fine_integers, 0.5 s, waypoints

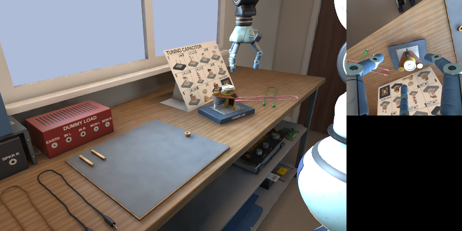R 414 -223 1022, 0 0 -100, 83 55 0, 99, tips 0 -58 146, 50 28 147, -50 29 147. Base. Camera -57 641 1234, 64 -65 -40, -72 -69 -3
41428,-22275,102183,-14847,-27653,60,9932,0,-5793,14635,4968,2844,14661,-5011,2883,14684,0,0,0

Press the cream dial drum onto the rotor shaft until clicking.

done
